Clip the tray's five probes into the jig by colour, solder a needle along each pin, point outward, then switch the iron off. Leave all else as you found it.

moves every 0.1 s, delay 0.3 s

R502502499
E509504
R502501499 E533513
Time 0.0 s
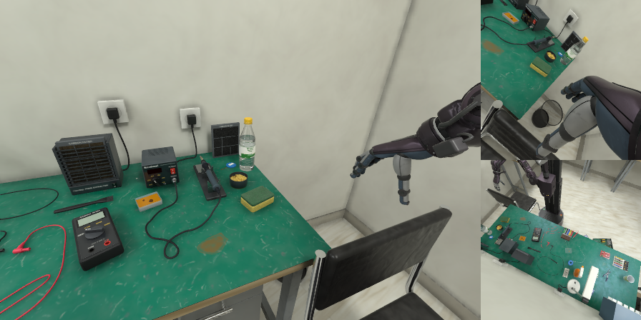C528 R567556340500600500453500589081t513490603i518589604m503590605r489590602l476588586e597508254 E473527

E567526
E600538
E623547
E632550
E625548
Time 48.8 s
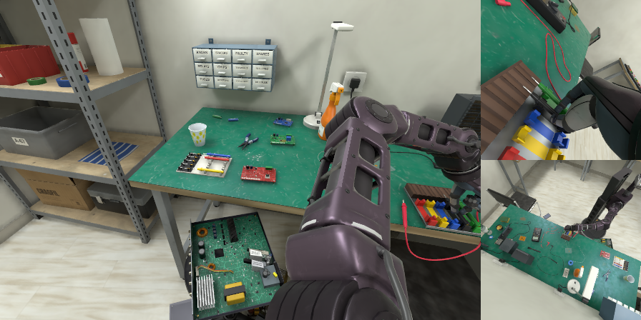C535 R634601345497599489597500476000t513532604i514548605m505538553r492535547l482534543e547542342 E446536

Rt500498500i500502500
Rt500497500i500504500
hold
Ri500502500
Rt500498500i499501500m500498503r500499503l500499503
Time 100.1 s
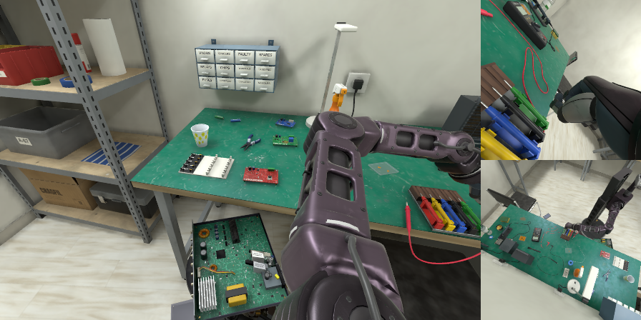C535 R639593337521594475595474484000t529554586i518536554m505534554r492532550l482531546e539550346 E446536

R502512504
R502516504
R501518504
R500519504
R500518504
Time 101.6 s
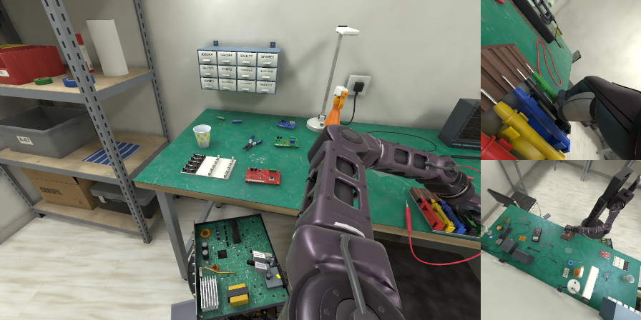C535 R642606339524594476595472484000t529560580i518536554m505534554r492532550l482531546e545556347 E446536

Rt500492507i499499500
R503525504t500491508
Rt500490509i499500500
R502527504t500489510
R502529504t500488511
R502530504t500487511i500500499
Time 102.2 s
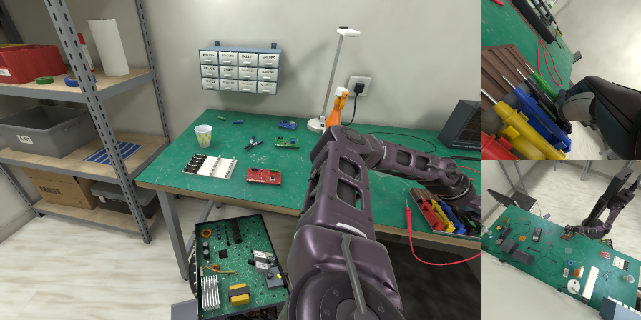C534 R643606339524595478595472484000t529560580i517537553m505534554r492532550l482531546e548557347 E446536

R509512509499500501500t500486512
Rt500485513
Rt501485513i499500499
R503515505t503487512
hold
Rt504487512
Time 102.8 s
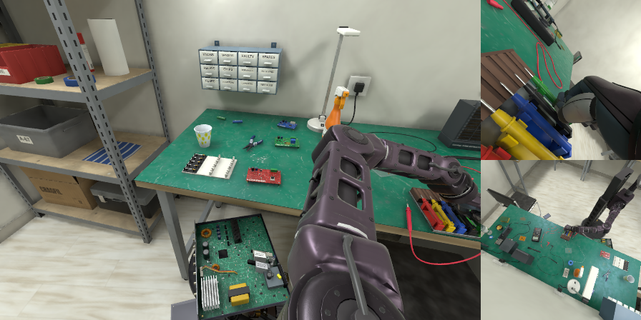C534 R644606340525595480595472484000t526556583i517537552m505534554r492532550l482531546e547556346 E446536

R501511503497501504500
R500505501496502506500t505487512
R498496501495502505500t506486511
R495488501496502504500t506487510i501500500
R481485504t505489507i501498501
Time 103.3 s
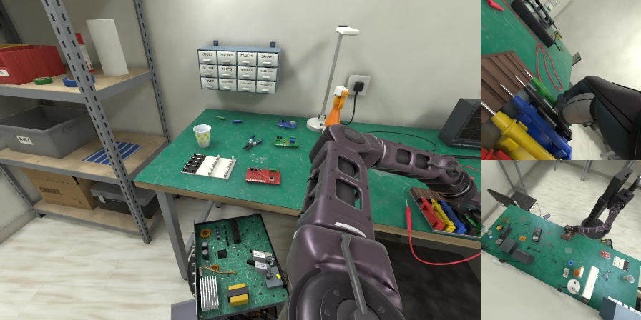C535 R643605339524595478595472484000t526555585i516538552m505534554r492532550l482531546e545556346 E446536

R466486508t502493504i501498502
R458489511t498507495
R460492511t497511492i500499501e471483505
R471497509t497511492e481485502
R482500508t498506494e490486500
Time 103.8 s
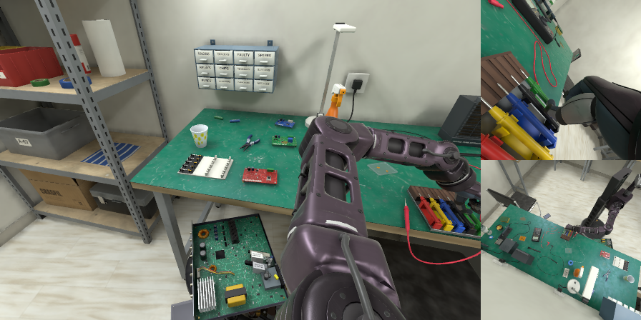C535 R633600338519595474596476483000t533542596i517536553m505534554r492532550l482531546e534552347 E446536

R492502506t499503497
R497502505t499502498
hold
hold
Ri500499501
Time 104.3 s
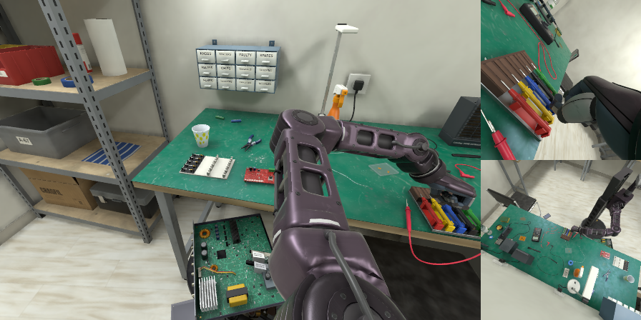C535 R621596341519595474596476483000t529554586i517535554m505534554r492532550l482531546e523550350 E446536

R500502503t499492507i500495516m500500501
Rt496473518i500506540m500501504r500500501l500501501
Rt488448519i498536550m501502506r500500503
Rt489448510i497554536m501501505r500501505l501501503
Rt488461500i497549511m500501504r500502505l501501503
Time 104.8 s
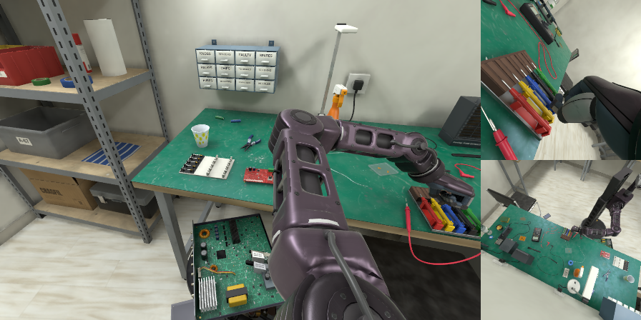C535 R621596341519594474596476483000t529550590i517531562m505534554r492532550l482531546e523550350 E446536

Rt492479496i496526497m500501503l501501503
Ri498510497
hold
Ri500501500
R497499505t500508500i499491499
